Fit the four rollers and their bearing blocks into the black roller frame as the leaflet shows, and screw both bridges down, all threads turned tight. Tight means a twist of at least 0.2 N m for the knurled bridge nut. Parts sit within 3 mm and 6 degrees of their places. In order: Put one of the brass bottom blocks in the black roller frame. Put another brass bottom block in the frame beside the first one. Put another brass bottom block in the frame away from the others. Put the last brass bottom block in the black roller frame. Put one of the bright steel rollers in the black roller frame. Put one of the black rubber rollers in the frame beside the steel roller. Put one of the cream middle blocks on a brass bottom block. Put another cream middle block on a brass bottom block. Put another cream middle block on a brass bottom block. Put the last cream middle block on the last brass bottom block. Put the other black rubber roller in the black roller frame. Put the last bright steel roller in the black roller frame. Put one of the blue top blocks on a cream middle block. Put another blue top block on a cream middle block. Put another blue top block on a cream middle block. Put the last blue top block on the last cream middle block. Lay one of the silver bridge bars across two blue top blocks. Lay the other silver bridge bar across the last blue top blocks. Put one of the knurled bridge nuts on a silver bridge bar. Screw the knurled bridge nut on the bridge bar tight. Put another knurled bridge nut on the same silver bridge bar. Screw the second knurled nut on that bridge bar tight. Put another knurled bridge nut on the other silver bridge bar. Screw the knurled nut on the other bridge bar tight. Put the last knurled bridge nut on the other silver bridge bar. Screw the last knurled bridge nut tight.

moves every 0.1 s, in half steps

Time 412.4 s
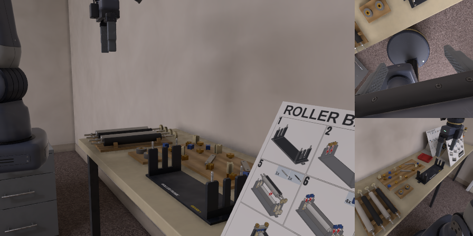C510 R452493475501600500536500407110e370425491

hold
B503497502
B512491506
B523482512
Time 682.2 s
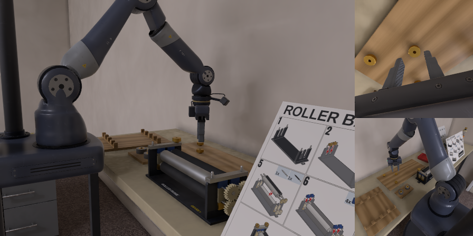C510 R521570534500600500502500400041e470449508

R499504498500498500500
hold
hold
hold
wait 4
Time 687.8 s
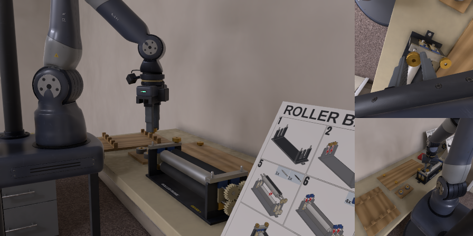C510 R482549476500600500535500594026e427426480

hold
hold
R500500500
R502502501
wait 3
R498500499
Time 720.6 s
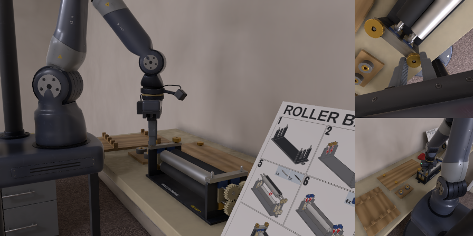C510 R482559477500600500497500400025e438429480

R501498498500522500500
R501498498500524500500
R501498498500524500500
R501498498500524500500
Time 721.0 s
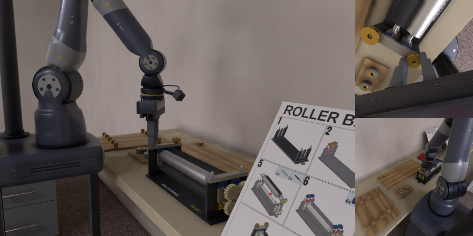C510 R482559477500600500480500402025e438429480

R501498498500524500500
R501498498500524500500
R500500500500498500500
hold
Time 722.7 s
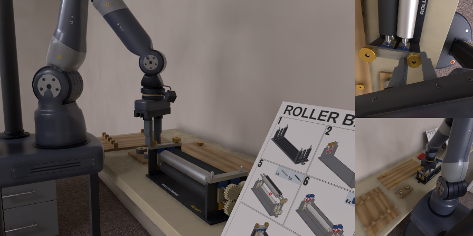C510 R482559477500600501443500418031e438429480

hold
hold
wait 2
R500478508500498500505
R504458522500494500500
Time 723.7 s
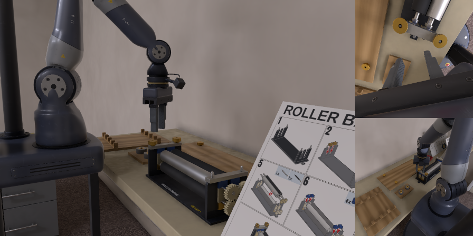C510 R485551494500600500465500406040e433427485

R522502611502442501500
R523506609502442501500
R523512609502440501500
R522518605502440501500
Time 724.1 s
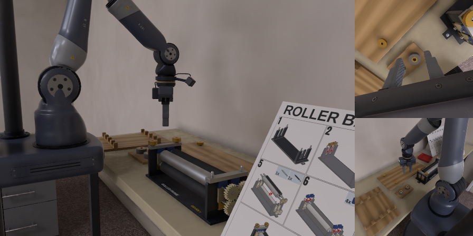C510 R490552518500600499509499400040e441430494

R522532599502444499500
R519548587502448499500
R513560560502458501500
R507562533502468501500
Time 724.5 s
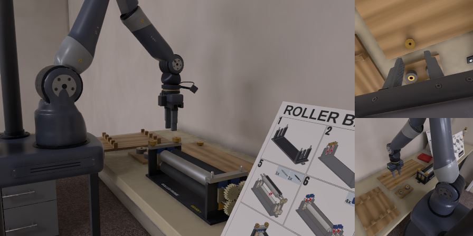C510 R494560535500600499542499409040e451437507

R503550511502482499500
R501536502502492499500
R499520498
R499506498
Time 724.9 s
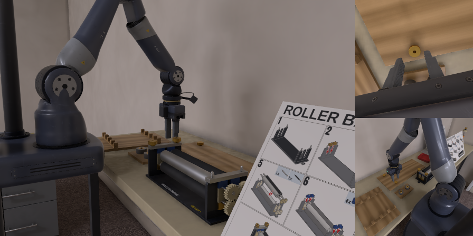C510 R494570538500600500553500415040e457441511

R499498498500500500500
R501498498
R500502500
R501514498
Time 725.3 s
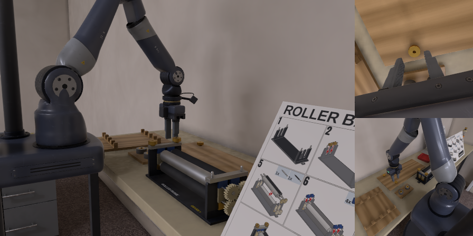C510 R494571538500600500553500415040e457442511

R501526498
R501532498
R501532498
R501526498
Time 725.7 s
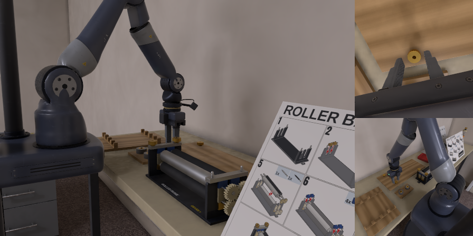C510 R495577538500600500553500415040e461445514

R501518498
R499510498
hold
hold
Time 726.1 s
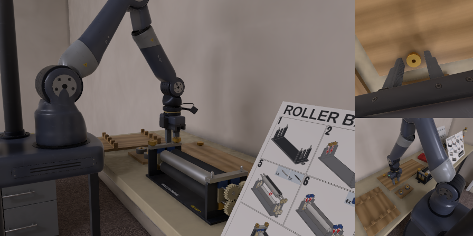C510 R495580538500600500553500415040e463447515

R500498500500500500475
hold
hold
hold
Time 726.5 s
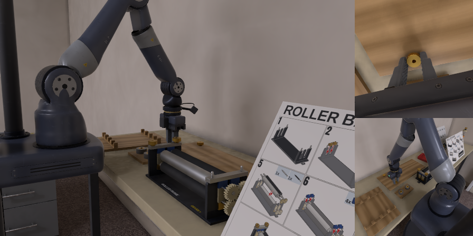C510 R495580538500600500553500415026e463447515

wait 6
R499498498
hold
hold
hold
R498474499
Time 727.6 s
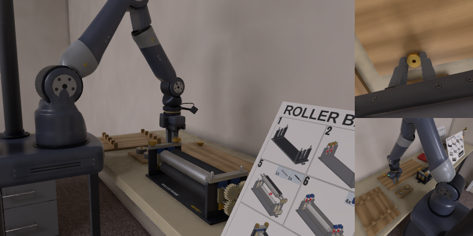C510 R495580538500600500553500415025e463447515

R499448498500498500500
R500424492500492500500
R505410483500486500500
R511408464500482500500
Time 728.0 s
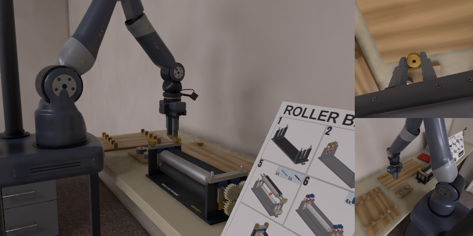C510 R495564536500600500558500418025e453438508

R519418443500478500500
R526436422500474500500
R532454409500472500500
R534474402498472499500
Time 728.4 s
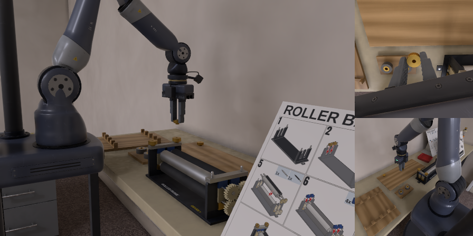C510 R501550521500600501572500431025e446432496

R535486398498472499500
R535492398498470499500
R533496397498470499500
R534498395498470501500
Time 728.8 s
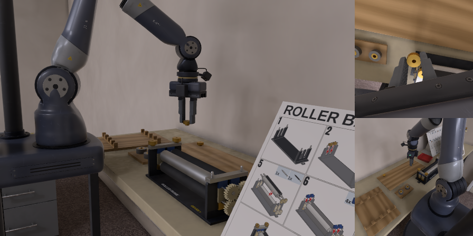C510 R508548499500600500586500449025e448432487

R536498396500470500500
R536496396500468500500
R533498397498470499500
R535498400498470499500
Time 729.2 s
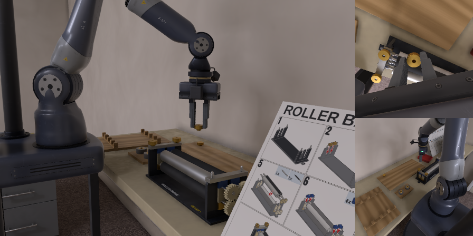C510 R517547476500600500595500470025e452434479

R535498398498470499500
R536496396500470500500
R535496398500472500500
R535498400498472499500
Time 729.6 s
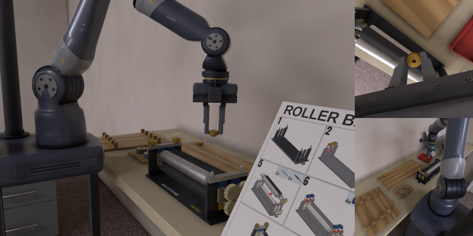C510 R525546454500600501600500492025e459438470

R532498401498474499500
R533496399500476500500
R532498407500478500500
R528502421498484499500
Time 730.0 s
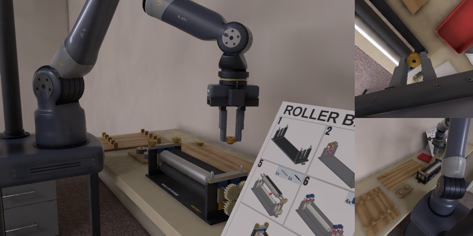C510 R532545432499600501599500511025e465445460

R522506434499490498500
R513512456
R508514475
R504508489
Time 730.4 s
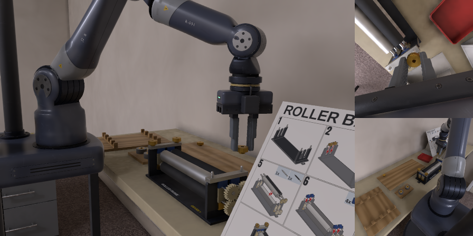C510 R536548422500600500599500516025e469450454

R501502498
hold
hold
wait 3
R497498503
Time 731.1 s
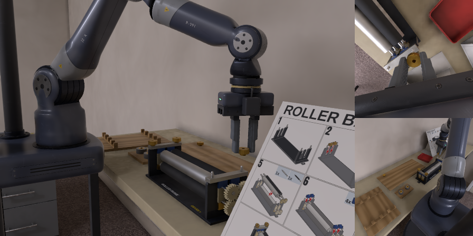C510 R537548421500600500599500515025e470450453

hold
hold
R500498500
hold
R498502499
